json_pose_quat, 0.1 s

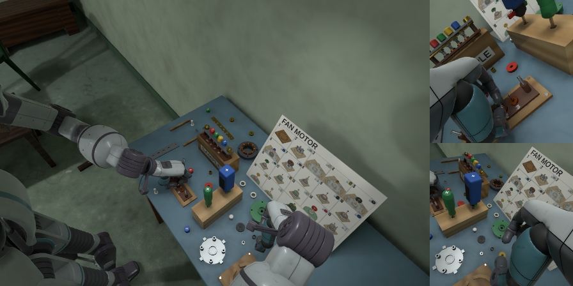R 535 -384 228, -30 7 -95, 76 62 -20, 15, tips 24 33 133, 26 83 135, 8 54 93. L 452 7 20, 7 0 -100, -99 12 -7, 0, tips 24 -43 133, 28 -71 135, 9 -54 87. Base. Camera 286 -554 999, 32 53 -79, 84 -55 -2
{"right": {"position": [0.535, -0.384, 0.228], "rotation": [0.154, -0.437, -0.886, 0.035], "gripper": 0.015, "thumb": [0.024, 0.033, 0.133], "index": [0.026, 0.083, 0.135], "middle": [0.008, 0.054, 0.093]}, "left": {"position": [0.452, 0.007, 0.020], "rotation": [0.027, -0.665, 0.746, -0.021], "gripper": 0.000, "thumb": [0.024, -0.043, 0.133], "index": [0.028, -0.071, 0.135], "middle": [0.009, -0.054, 0.087]}, "base": [0.000, 0.000, 0.000]}

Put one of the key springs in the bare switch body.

{"right": {"thumb": [0.024, 0.032, 0.133], "middle": [0.009, 0.054, 0.093]}, "left": {"position": [0.452, 0.006, 0.018], "thumb": [0.025, -0.045, 0.132], "index": [0.028, -0.069, 0.135]}}
